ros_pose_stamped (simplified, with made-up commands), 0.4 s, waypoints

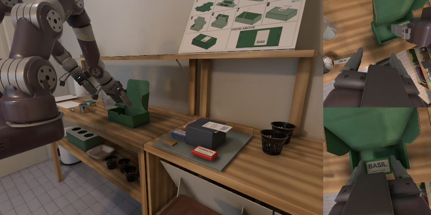R 487 -2 907, 57 0 -82, 0 -100 0, 74. L 415 143 957, 48 -28 -83, -51 -86 0, 80. Base. Camera -69 -756 1134, 72 64 -27, 66 -75 -3
right_pose: {position: {x: 0.4865, y: -0.0023, z: 0.9072}, orientation: {x: 0.955, y: 0.002, z: 0.298, w: 0.000}}
right_gripper: {position: 0.0740}
left_pose: {position: {x: 0.4147, y: 0.1426, z: 0.9573}, orientation: {x: 0.923, y: -0.253, z: 0.280, w: 0.076}}
left_gripper: {position: 0.0803}
base: {forward: 0.0000, left: 0.0000, turn_left: 0.000}

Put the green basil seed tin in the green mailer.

right_pose: {position: {x: 0.5056, y: 0.0002, z: 0.8764}, orientation: {x: 0.954, y: 0.002, z: 0.298, w: 0.000}}
right_gripper: {position: 0.0697}
left_pose: {position: {x: 0.4147, y: 0.1427, z: 0.9572}, orientation: {x: 0.923, y: -0.253, z: 0.280, w: 0.076}}
base: {forward: 0.0001, left: 0.0000, turn_left: 0.000}
